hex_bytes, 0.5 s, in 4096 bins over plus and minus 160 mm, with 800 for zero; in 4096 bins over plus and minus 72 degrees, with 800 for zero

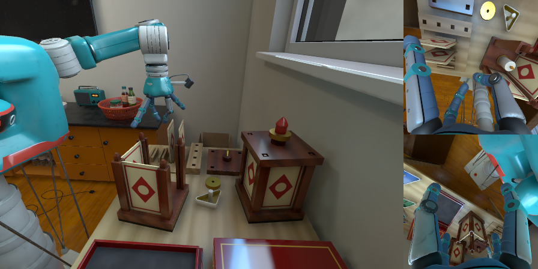R -376 85 255, 0 100 0, 25 0 97, 126, tips 0 -73 123, 72 0 123, 0 72 123, -72 0 123. L -119 211 548, 2 100 1, 78 -1 -63, 16, tips 0 14 123, 96 0 109, 0 -15 123, -94 0 110. Base. Camera 427, 1 43 90, 100 -2 0

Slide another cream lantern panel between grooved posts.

800800800800800800000800800800800800800800800800800800800A7865C8407F57F55CDDF5800800800800800800800800800800800800800800800
